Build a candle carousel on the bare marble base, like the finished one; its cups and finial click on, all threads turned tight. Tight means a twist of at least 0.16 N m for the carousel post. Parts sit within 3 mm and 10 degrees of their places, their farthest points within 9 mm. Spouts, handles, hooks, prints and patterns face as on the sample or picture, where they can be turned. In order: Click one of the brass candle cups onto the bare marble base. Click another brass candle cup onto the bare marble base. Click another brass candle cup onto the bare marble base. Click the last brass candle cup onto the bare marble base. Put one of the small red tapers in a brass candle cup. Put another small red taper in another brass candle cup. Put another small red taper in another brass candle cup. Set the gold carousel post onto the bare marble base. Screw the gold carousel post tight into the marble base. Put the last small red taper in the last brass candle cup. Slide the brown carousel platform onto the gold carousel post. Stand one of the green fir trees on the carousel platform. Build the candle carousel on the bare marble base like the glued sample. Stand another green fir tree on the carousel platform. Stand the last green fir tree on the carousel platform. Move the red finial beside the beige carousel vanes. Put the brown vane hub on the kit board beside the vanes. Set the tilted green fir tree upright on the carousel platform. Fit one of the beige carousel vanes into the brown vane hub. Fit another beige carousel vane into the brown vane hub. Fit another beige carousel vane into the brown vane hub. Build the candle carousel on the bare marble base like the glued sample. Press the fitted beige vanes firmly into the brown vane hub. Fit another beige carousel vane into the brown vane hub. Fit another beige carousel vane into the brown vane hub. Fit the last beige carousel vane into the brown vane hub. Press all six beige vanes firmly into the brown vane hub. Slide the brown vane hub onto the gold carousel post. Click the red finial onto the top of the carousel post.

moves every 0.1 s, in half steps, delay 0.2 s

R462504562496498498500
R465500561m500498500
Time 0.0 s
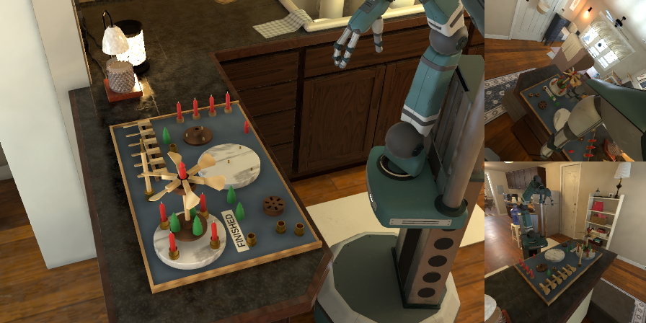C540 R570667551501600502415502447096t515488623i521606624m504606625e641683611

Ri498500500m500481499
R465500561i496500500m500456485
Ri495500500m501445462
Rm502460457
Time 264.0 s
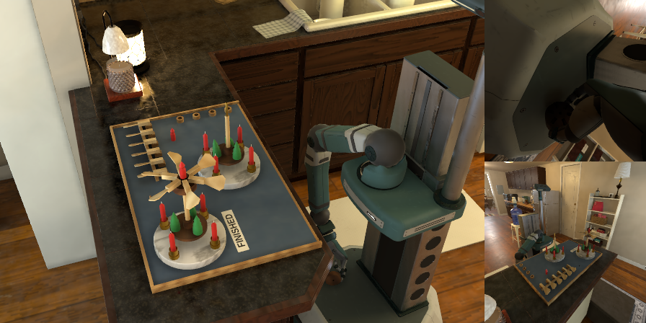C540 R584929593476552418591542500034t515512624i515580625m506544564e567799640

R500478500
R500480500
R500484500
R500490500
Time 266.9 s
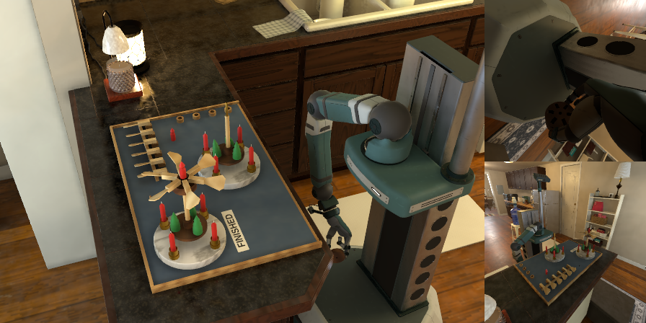C540 R584896593476552418591542500035t515512624i515580625m506545563e566766643

R500460500e500460500
R500462500e500462500
R500462500e500460500
R500460500e500460500
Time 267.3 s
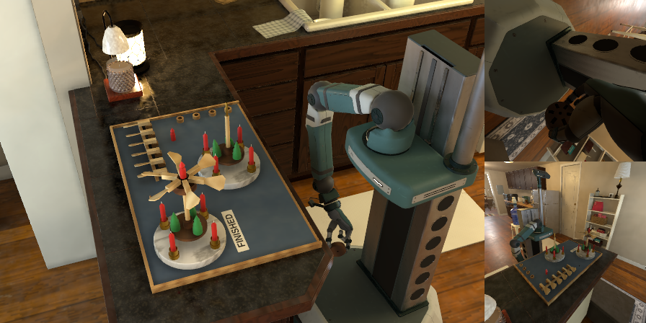C540 R584887593476552418591542500035t515512624i515580625m506545563e566757644

R500460500e500460500
R500460500e500460500
R500460500e500460500
R500460500e500460500
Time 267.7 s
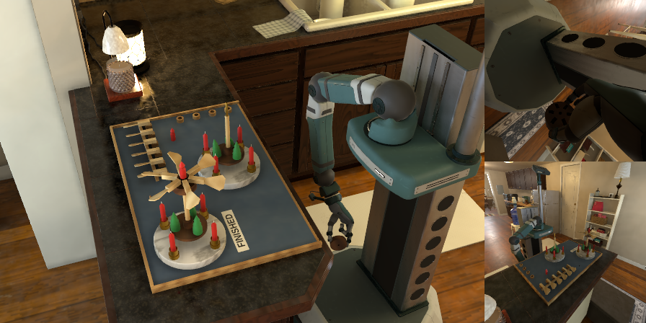C540 R584878592476552418591542500035t515512624i515580625m506545563e566748644

R499460502e500460500
R500460500e500460500
R500460500t502525496e500460500
R500460500e500460500
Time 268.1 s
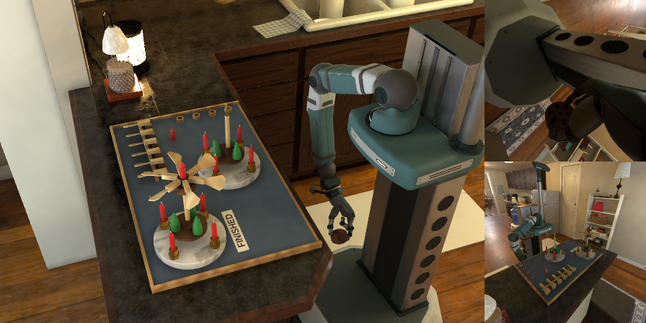C540 R584870593476552418591542500035t515512624i515580625m506545563e566740644

R500462500e500462500
R500462500e500462500
R500462500e500462500
R500462500e500462500
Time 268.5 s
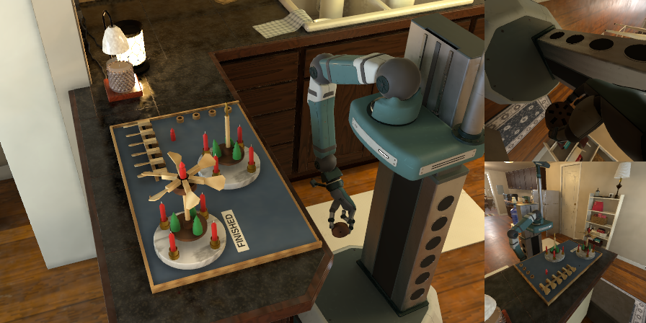C540 R584861593476552418591542500035t515513624i515580625m506545563e566731644

R500464500e500462500
R500464500e500464500
R500462500e500462500
R500460500e500460500
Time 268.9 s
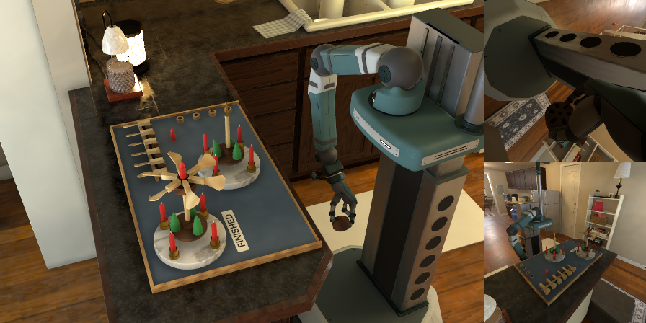C540 R584853593476552418591542500035t515513624i515580625m506545563e566723644

R500460500e500460500
R500462500e500462500
R500464500e500464500
R500466500e501464498
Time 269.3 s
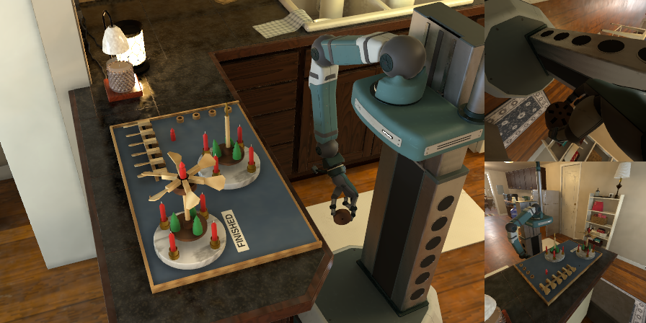C540 R584845593476552418591542500035t515513624i515580625m506545563e566715644

R500460500e500460500
R500458500e500458500
R500458500e500458500
R500462500e501460498
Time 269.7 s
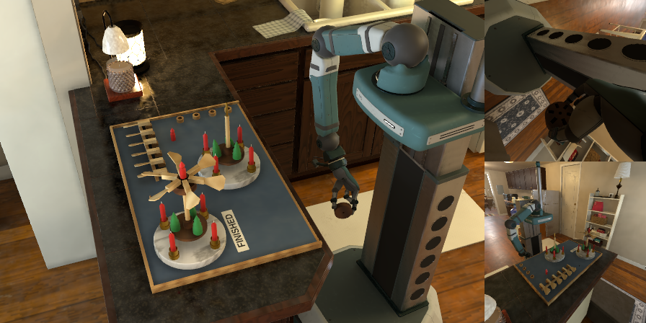C540 R584837592476552418591542500035t515513624i515580625m506545563e566707643

R499466502e502466496
R500472500e502472496
R500480500e501480498
R500486500e500486500
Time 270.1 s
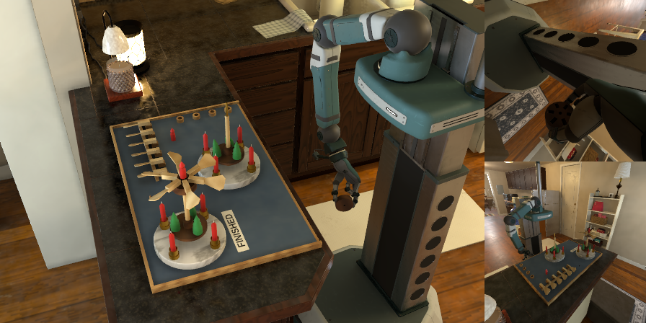C540 R584828593476552418591542500035t515513624i515580625m506545563e566698643

hold
hold
hold
hold
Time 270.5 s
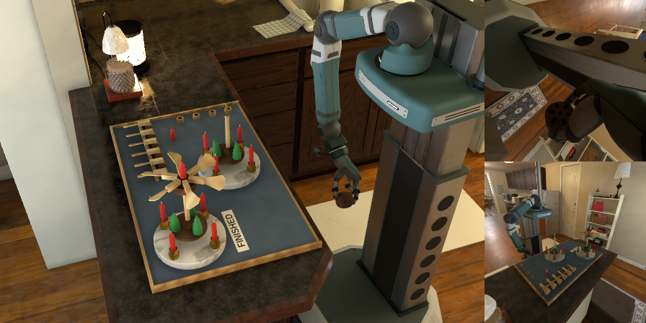C540 R584825593476552418591542500035t515513624i515580625m506545563e566695643

R497494505502500501500t502526495i502474495
R494488513503500504500t502527495i502473495
R487474527504500504500
R479460541507498508500t502528495
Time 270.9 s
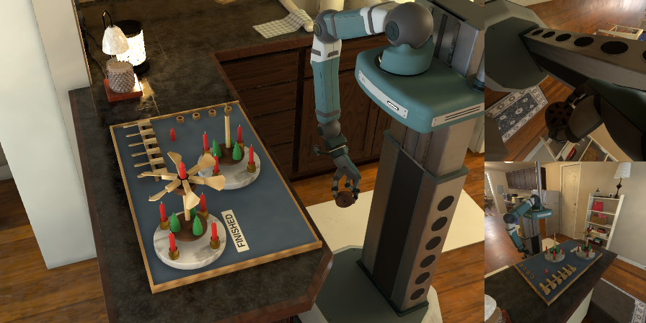C540 R583825593476553419591542501035t516513624i515580625m506545563e566695643

R470446556514496512500i504473494
R465434565517494515500
R461426568519492516500
R461422565520490519500
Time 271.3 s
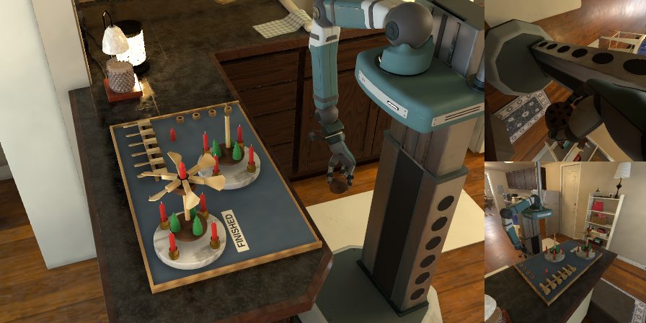C540 R578816603473558423587548506035t516513624i515580625m506545563e565684647

R460422563523488521500
R458422562525486522500
R456424556523484521500
R453424553523482521500
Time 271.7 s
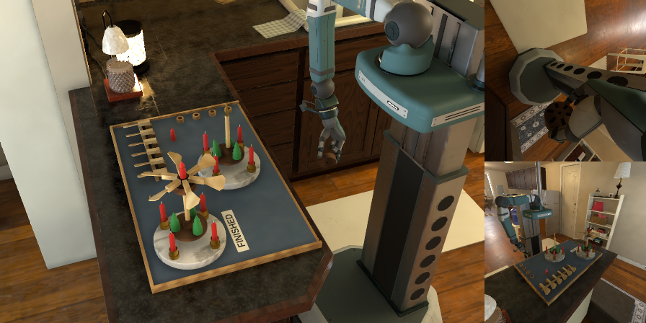C540 R569799618470566431579558521035t516512624i515580625m506545563e562661649

R452428547523480521500
R453432541524480519500
R453434537524480519500
R452436534524478519500
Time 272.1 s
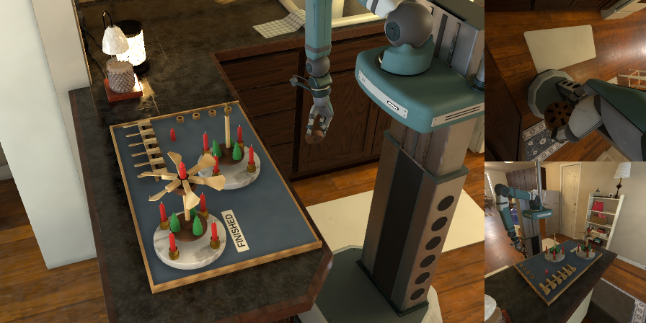C540 R559784628469573439565563543035t516512624i515580625m506545563e560640645

R447438529524478519500
R445440524522478518500
R444444519522476518500
R444446514522476518500
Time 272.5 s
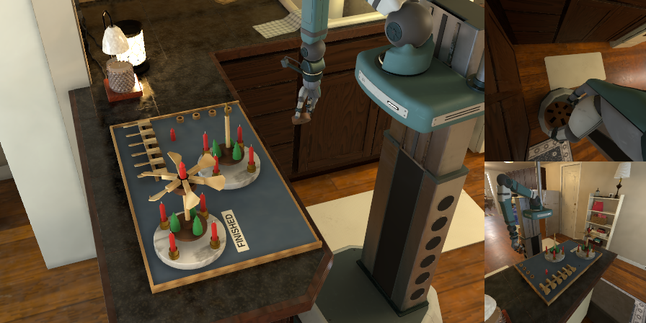C540 R547770635468579448547561563035t516512624i515580625m506545563e558625637

R439448510522476518500
R437450504522476518500
R436452499522476518500
R435454492522476518500
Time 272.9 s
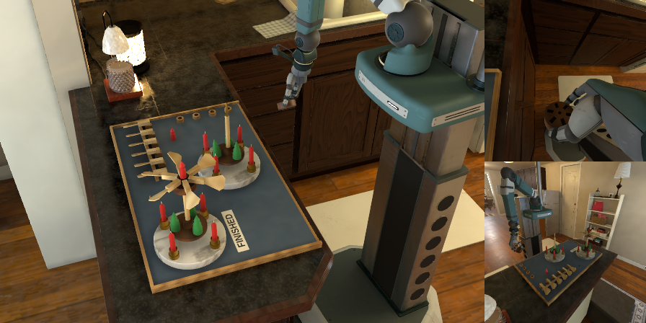C540 R535759639466583455527554580035t516512624i515580625m506545563e557614629

R432458488521474517500
R430462483521474517500
R431466477521474517500
R429468471520474519500
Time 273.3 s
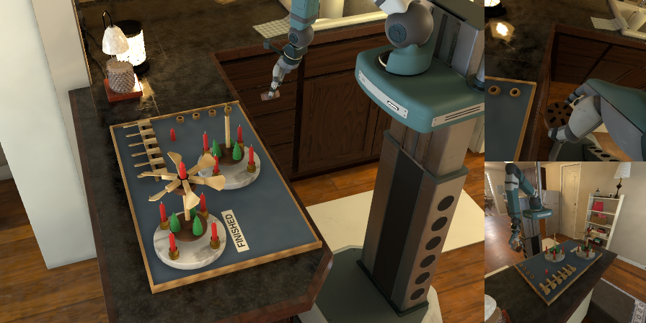C540 R521749638463585462504542591035t516512624i515580625m506545563e555608620

R429474467520474519500
R429480460520474519500
R429488453520474519500
R428496448517472520500
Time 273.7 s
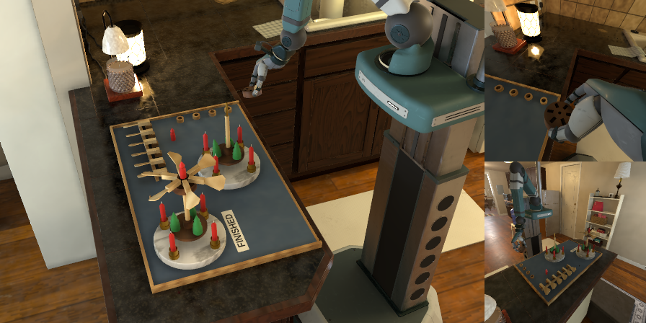C540 R506743632459585468481527595035t516512624i515580625m506545563e551606613

R429506442517472520500
R431518436515474519500
R438532436512476515500
R447542440509480513500
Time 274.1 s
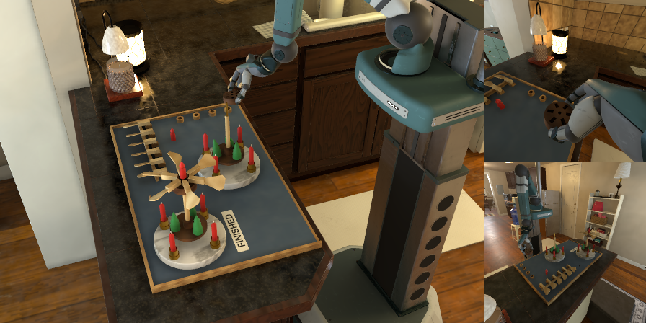C540 R491743622454584470460510591035t516512624i515580625m506545563e543610607

R465542453506486510500
R479538467502490505500
R490526479501494503500
R496514491
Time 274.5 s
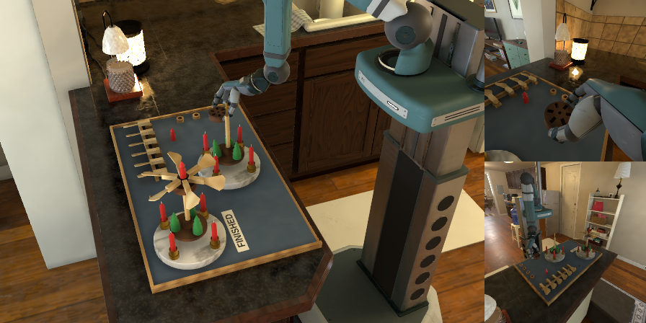C540 R481751611451582469447501585035t516512624i515580625m506545563e533621601

R499506497
hold
R500500500
hold
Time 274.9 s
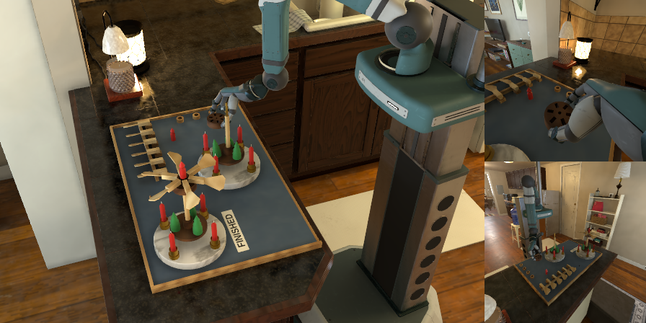C540 R480754609451581468446500584035t516512624i515580625m506545563e530626600

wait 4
R500504500t500525495i502476495
R500512500501498498500t500523496i502478496
R500522500503498499500t501521497i502480497
R502532501503498499500t501520497i502481497
R502536501504498497500t502519497
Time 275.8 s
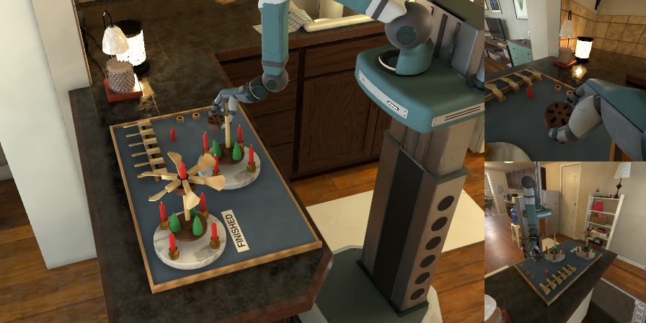C540 R480756609452582469445500584035t515512624i515580625m506545563e530626600

R502534501504496497500i502482497
R502526501t501518498
R502520501t501518498i501483498
R499512502504496496500
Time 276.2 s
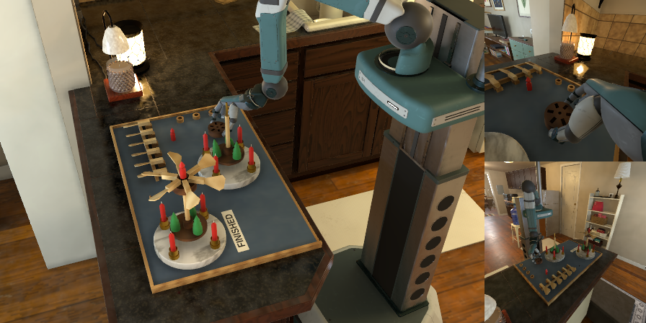C540 R481763609454583469443499582035t515512624i516580625m506545563e527633601

R497506501507490490500
R496500500512486486500
R496498498513482482500
R496498498515480483500
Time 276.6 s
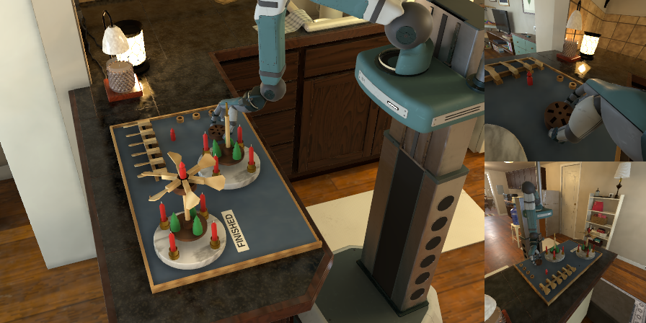C540 R481766609459586471440499580035t515512624i515580626m506545563e527635601

R496498500514480485500
R498500499510486489500
R498500499505492494500
R498500499504496497500
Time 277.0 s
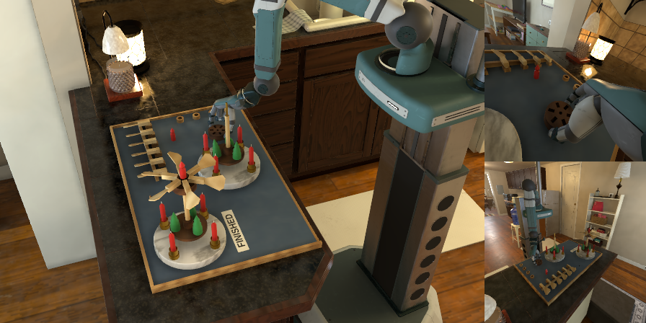C540 R480766609473593475429498570035t515512624i515580626m506545563e528631601

R500500500501498498500
hold
hold
Rt501509499i501491499
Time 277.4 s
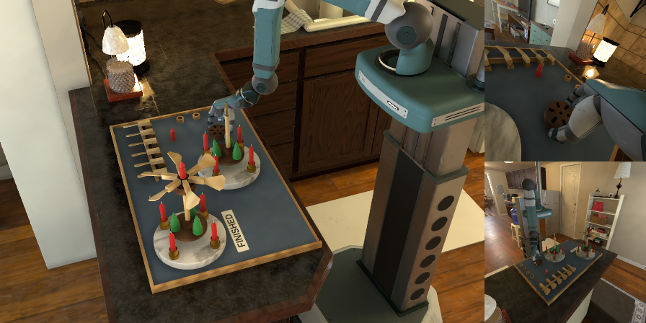C540 R480766609476594476427499568035t515512624i515580626m506545563e528631600

Rt500501500i500499500
Rt500498500i500502500
Rt500496500i500504500
Rt500491500i500509500m500499503
Rm500499506
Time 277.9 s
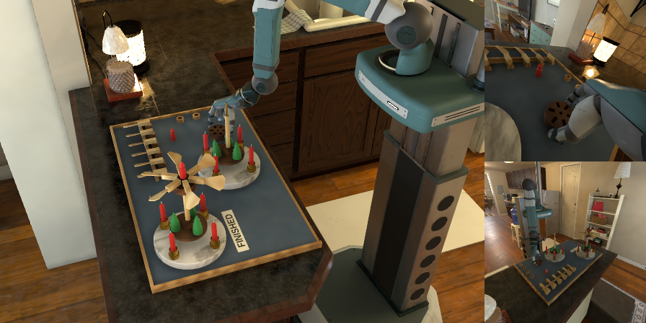C540 R480766609476594476427499568038t515510624i515583626m506545563e528631600

Rt500495500m500500506
Rt500499500i500501500m500500506
Rm500500506
hold
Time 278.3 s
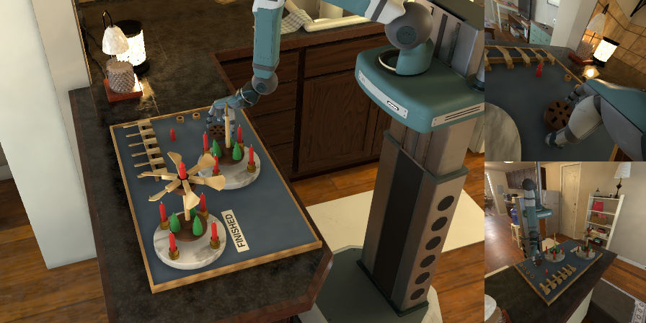C540 R480766609476594476427499568050t515503624i515591626m506544569e528631600

hold
hold
R500496500
R500490500
R501480498t500502500i500498500
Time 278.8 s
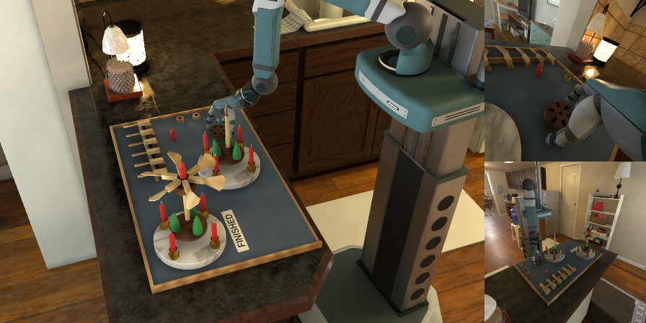C540 R480766609476594476427499568049t515503624i515591626m506544574e528631600

R502468492500498500500t500508500i500493500m500500498
R504458484501494498500t500502500i500499500m500500501
R506452474501492498500t500507500i500494500m500500499
R508452466501490498500t500501500i500499500m500500501
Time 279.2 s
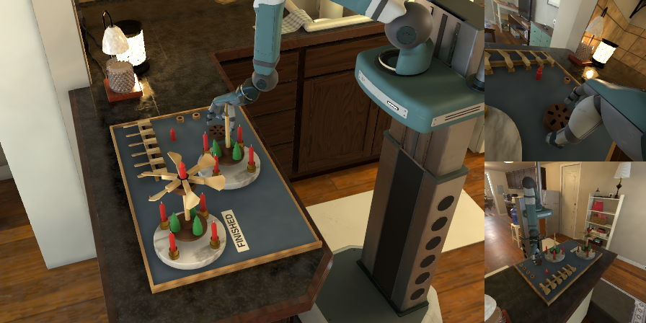C540 R480761608476594476426499568045t515505625i515588626m506544573e529627599

R510452462501490498500t500506500i500493500m500500499
R508454462501490498500t500499500i501500500m500500501
R508454462501488498500t500505500i500495500m500500499
R509458460502488496500t500503500i500497500m500500501
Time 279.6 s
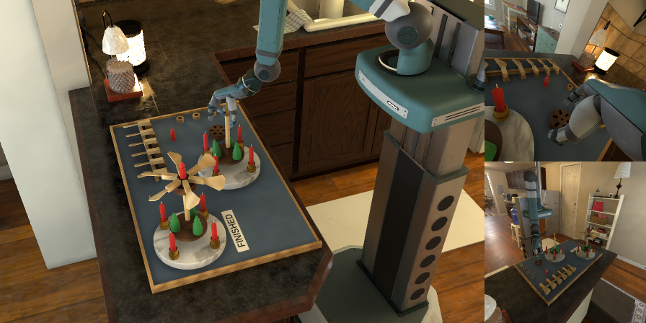C540 R482751602479595476422499563039t515510625i515584626m506544573e534616594

R509462460501488498500
R509468460501488498500t501508499i501491499m500500498
R510476462501490498500t500501500i500498500m500500501
R508482462501488498500t500505499i500494499m500500499
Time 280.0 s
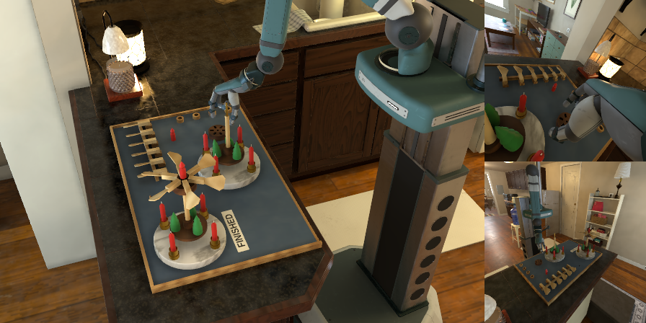C540 R484742594482595475417499556033t515514625i515579626m506544574e539607589

R508486462501488498500t500502500i499500500m500500501
R509488460501488498500t500504500i500497500m500500501
R509492460501488498500t500500501i500499500
R511494461501488498500t500505499i501494499m500500499
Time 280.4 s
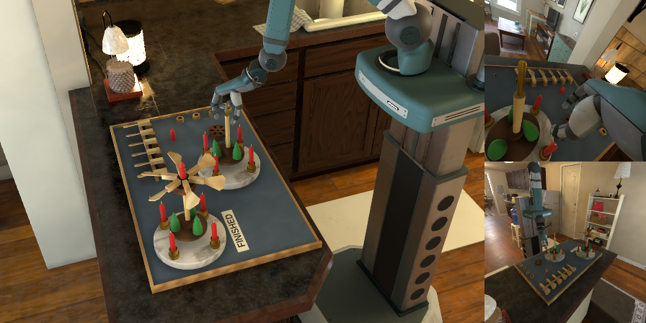C540 R487738586485596476413499549025t515519624i515573625m506544573e542603584

R508494462501488498500t500504500i500496500m499500500
R506498465501490498500t500505500m500500501
R506506474501492498500i500498501m500500501
R504510482501494498500t500502500i500497500
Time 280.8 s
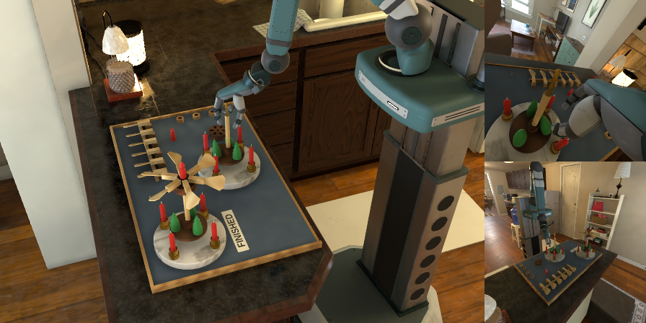C540 R489736578489596476409500541019t516523624i516570625m506543573e543601580

R502510492t500508498i501491498m500500497
R499506497t499501500i499500500m500501500
Rm500500501
Rt500497501i499504501
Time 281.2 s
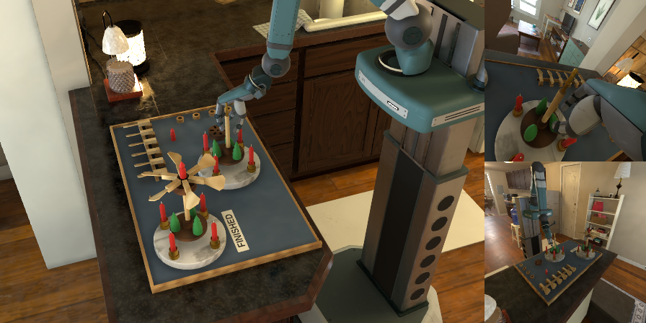C540 R490738574491597476407501538013t516527624i516566625m506543574e542602578

hold
R500502500
hold
R500500500
hold
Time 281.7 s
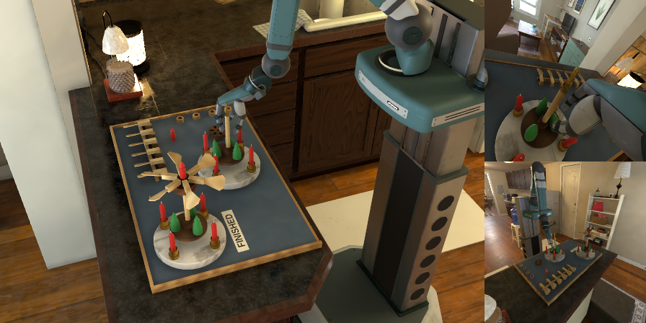C540 R490738574491597476407501538014t515526624i515568626m506543574e542602578

hold
R500506500
R499512497
R498522495500498500500
R496526494501498503500
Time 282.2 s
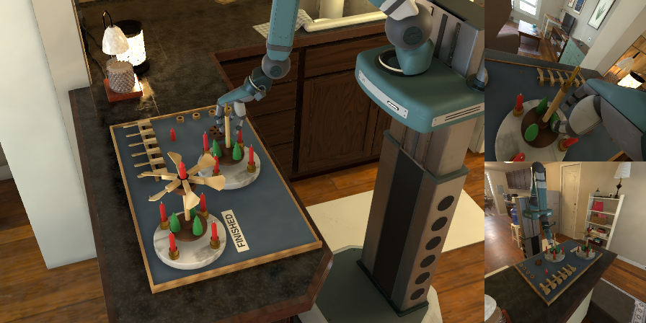C540 R490739573491597476407501537014t515526624i515568626m506543574e541602578

R496522494501498503500
R497514496
hold
R500502500
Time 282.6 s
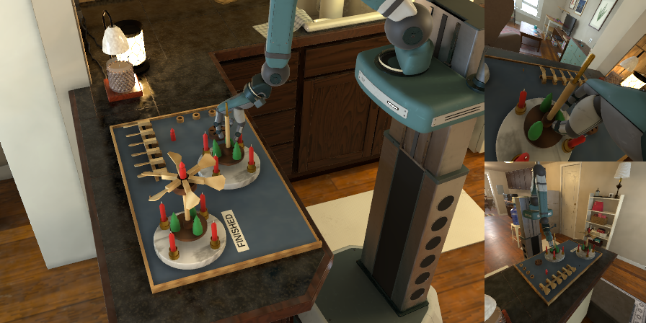C540 R489744572490597476407500536014t515526624i515568626m506543574e538607577

Rt500506500i500494500
hold
Ri501494500
Rt500504500i501494500
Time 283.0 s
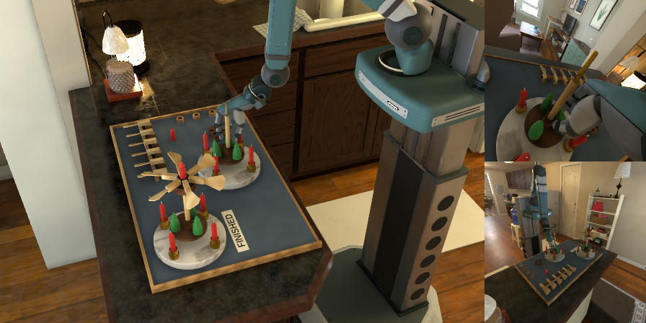C540 R489744572490597476407500536010t515529624i515565626m506543574e537608577

Rt500504500i501494500
Rt499504500i500494500
Rt500502499i500497499
Rt501506498i501493497m500500498
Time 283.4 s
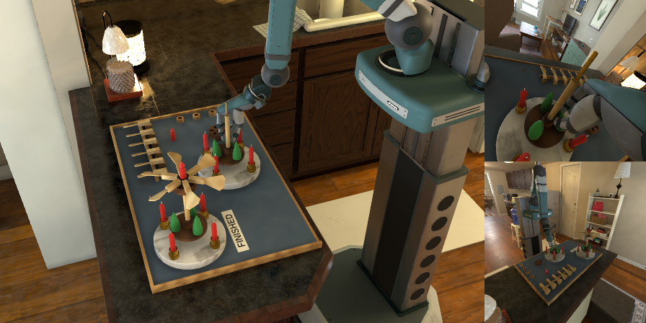C540 R489744572490597476407500536003t515533625i516559626m506543574e537608577

Rt501509497i502490496m500500497
Ri502491497m500500497
Rt500510497m500500497
Rt501510497m500500497
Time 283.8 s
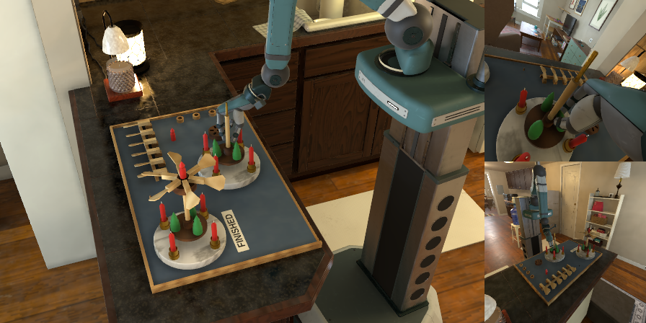C540 R489744572490597476407500536002t515533624i516558625m506543572e537608577

Ri501491497m500500497
hold
Rm500500497
R501498503
